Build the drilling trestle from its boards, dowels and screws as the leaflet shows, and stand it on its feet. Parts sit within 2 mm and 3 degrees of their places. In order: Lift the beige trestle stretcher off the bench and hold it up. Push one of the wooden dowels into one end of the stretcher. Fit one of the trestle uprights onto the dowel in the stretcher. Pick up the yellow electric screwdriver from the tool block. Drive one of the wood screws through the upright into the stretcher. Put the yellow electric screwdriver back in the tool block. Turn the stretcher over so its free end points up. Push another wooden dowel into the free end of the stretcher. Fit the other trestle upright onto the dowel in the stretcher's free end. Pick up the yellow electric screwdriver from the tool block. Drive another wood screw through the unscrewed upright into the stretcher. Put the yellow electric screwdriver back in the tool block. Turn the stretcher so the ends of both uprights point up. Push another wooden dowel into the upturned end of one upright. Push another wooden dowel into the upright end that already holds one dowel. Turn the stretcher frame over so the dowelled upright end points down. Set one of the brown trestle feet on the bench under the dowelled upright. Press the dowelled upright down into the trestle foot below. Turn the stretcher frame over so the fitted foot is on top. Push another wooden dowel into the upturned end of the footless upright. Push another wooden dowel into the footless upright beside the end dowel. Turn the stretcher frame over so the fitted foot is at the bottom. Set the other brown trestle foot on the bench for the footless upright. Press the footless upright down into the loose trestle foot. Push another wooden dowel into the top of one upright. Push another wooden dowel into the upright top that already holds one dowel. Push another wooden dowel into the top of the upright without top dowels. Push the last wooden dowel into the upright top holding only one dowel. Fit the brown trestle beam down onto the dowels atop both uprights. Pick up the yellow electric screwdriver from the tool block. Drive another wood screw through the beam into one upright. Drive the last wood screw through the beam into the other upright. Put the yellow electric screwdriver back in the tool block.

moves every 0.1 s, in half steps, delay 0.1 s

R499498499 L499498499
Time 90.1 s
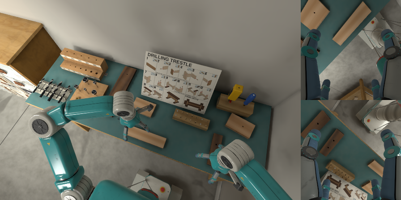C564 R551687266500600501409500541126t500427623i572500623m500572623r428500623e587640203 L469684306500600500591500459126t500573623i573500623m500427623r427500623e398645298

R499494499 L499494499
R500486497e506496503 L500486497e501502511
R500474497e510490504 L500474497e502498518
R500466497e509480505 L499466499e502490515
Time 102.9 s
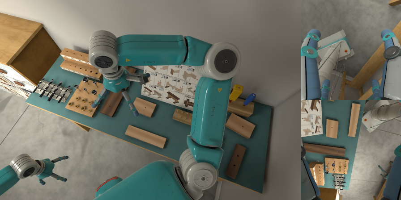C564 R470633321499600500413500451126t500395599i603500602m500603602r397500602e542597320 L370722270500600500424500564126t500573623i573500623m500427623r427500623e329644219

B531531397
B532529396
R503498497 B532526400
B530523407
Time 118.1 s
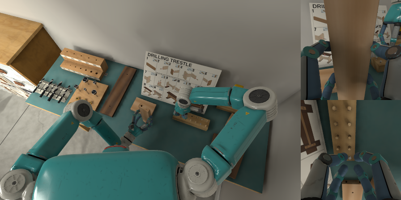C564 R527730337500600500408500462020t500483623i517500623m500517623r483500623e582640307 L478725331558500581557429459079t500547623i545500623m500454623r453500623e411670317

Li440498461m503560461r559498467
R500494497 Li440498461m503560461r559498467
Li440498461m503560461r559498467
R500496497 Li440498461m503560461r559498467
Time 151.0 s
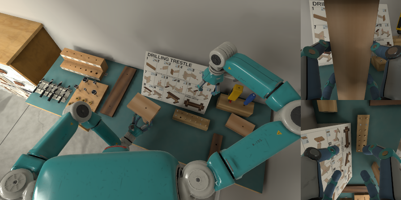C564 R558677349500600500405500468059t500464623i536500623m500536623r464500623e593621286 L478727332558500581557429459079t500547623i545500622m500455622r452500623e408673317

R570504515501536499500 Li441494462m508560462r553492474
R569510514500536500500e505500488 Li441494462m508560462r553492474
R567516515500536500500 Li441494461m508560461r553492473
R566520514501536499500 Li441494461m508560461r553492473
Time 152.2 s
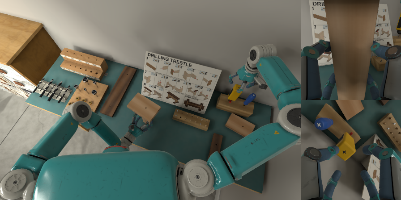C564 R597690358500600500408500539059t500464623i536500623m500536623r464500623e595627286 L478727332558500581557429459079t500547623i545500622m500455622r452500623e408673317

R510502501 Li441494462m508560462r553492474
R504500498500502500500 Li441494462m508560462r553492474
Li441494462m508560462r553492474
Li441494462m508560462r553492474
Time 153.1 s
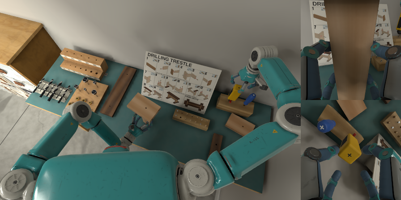C564 R598693358500600500408500540059t500464623i536500623m500536623r464500623e595628287 L478727332558500581557429459079t500547623i545500622m500455622r452500623e408673317

R501544501500494500500 Li441494462m508560462r553492474
R500546500 Li441494462m508560462r553492474
R501546499 Li441494462m508560462r553492474
R500544497 Li441494462m508560462r553492474
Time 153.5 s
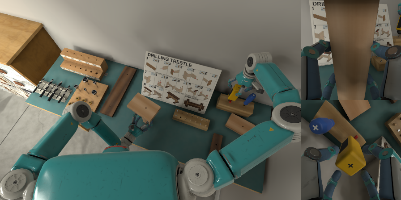C564 R599705359500600500407500536059t500464623i536500623m500536623r464500623e594632289 L478727332558500581557429459079t500547623i545500622m500455622r452500623e408673317

R499542499 Li441494462m508560462r553492474
R499540499 Li441494462m508560462r553492474
R501534499 Li441494462m508560462r553492474
R501524499 Li441494462m508560462r553492474
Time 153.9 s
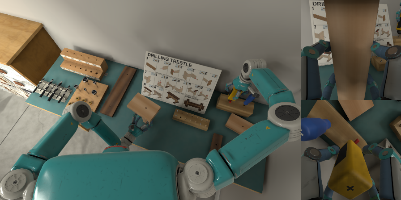C564 R599714359500600500407500536059t500464623i536500623m500536623r464500623e594636291 L478727332558500581557429459079t500547623i545500622m500455622r452500623e408673317

R500512497 Li441494462m508560462r553492474
R499502499 Li441494462m508560462r553492474
Li441494462m508560462r553492474
Li441494462m508560462r553492474
Li441494462m508560462r553492474
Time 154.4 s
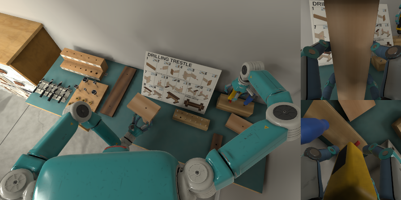C564 R599716359500600500407500536059t500464623i536500623m500536623r464500623e594637291 L478727332558500581557429459079t500547623i545500622m500455622r452500623e408673317

Rt500504500i495500500m500495500r504500500 Li441494462m508560462r553492474
Li441494462m508560462r553492474
Rt500504500i495500500m500495500r504500500 Li441494462m508560462r553492474
Rt500504500i495500500m500495500r504500500 Li441494462m508560462r553492474
Rt500504500i495500500m500495500r504500500 Li441494462m508560462r553492474
Rt500504500i495500500m500495500r504500500 Li441494462m508560462r553492474
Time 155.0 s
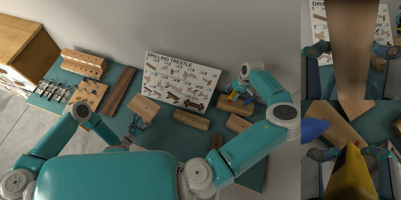C564 R599716359500600500407500536048t500469623i531500623m500531623r468500623e594637291 L478727332558500581557429459079t500547623i545500622m500455622r452500623e408673317

Rt500504500i495500500m500495500r504500500 Li441494462m508560462r553492474
Rt500504500i495500500m500495500r504500500 Li441494462m508560462r553492474
Rt500504500i495500500m500495500r504500500 Li441494462m508560462r553492474
Rt500499500i500500499m500499500r504500500 Li441494462m508560462r553492474
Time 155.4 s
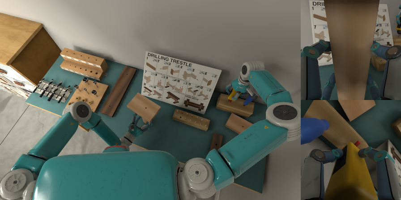C564 R599716359500600500407500536040t500473623i526500624m500526623r473500623e594637291 L478727332558500581557429459079t500547623i545500622m500455622r452500623e408673317

Rt500507498i489500496m500490496r509500497 Li441494462m508560462r553492474
Rt500524487i466500479m500467479r533500481 Li441494462m508560462r553492474
Rt500537474i453500459m500454459r546500461 Li441494462m508560462r553492474
Rt500533479i457500466m500458466r542500467 Li441494462m508560462r553492474
Rt500530481i459500469m500460470r540500471 Li441494462m508560462r553492474
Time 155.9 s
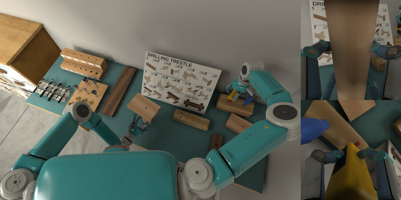C564 R599716359500600500407500536035t500475622i524500622m500523622r475500622e594637291 L478727332558500581557429459079t500547623i545500622m500455622r452500623e408673317

Rt500533478i456500463m500456464r543500465 Li441494462m508560462r553492474
R500494497t500536473i453500456m500454457r546500458 Li441494462m508560462r553492474
R500488497t500539469i452500450m500452450r548500452 Li441494462m508560462r553492474
R500478500t500538471i452500453m500453454r547500455 Li441494462m508560462r553492474
R500464500 Li441494462m508560462r553492474
R500452497t500538469i452500450m500452451r548500452e500474492 Li441494462m508560462r553492474
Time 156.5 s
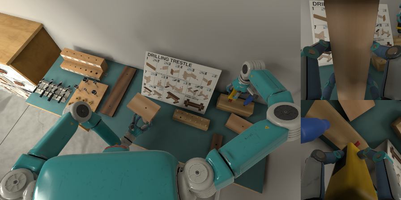C564 R599712359500600500407500536035t500475622i524500622m500523622r476500622e594635290 L478727332558500581557429459079t500547623i545500622m500455622r452500623e408673317

R500446497 Li441494462m508560462r553492474
R499444499 Lt500460487i441494462m508560462r553492474
R499444499 Li441494462m508560462r553492474
R500444497 Li441494462m508560462r553492474
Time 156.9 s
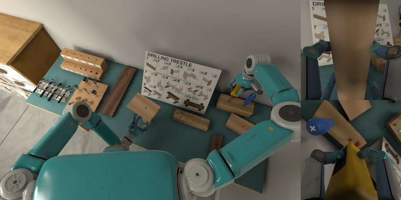C564 R599703359500600500407500536034t500475622i524500622m500523622r476500622e594631289 L478727332558500581557429459079t500547623i545500622m500455622r452500623e408673317

R499446499 Li441494462m508560462r553492474
R490454496500494500500 Li441494462m508560462r553492474
R468466490500486500500 Li441494462m508560462r553492474
R450476487500480500500 Li441494462m508560462r553492474
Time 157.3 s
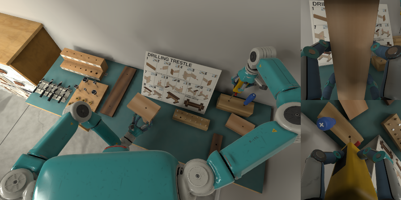C564 R596692358500600500405500532034t500475622i524500622m500523622r476500622e595627286 L478727332558500581557429459079t500547623i545500622m500455622r452500623e408673317

R446478486500478500500 Li441494462m508560462r553492474
R443476486500476500500 Li441494462m508560462r553492474
R436470485501472501500 Li441494462m508560462r553492474
R430466482500470500500 Li441494462m508560462r553492474
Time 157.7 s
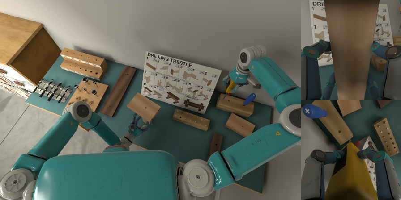C564 R583688355500600500401500513034t500475622i524500622m500523622r476500622e595625284 L478727332558500581557429459079t500548623i545500622m500455622r452500623e408673317

R428464481500470500500 Li441494462m508560462r553492474
R423466481500468500500 Li441494462m508560462r553492474
R418470480500466500500 Li441494462m508560462r553492474
R414480479499464501500 Li441494462m508560462r553492474
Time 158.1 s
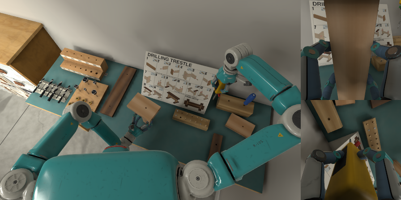C564 R566682352501600500401501489034t500475622i524500622m500523622r476500622e594622285 L478727332558500581557429459079t500548623i545500622m500455622r452500623e408673317

R413494477500462503500e485488519 Li441494462m508560462r553492474
R413510477501464501500 Li441494462m508560462r553492474
R414524479500464500500 Li441494462m508560462r553492474
R417534479500464500500 Li441494462m508560462r553492474
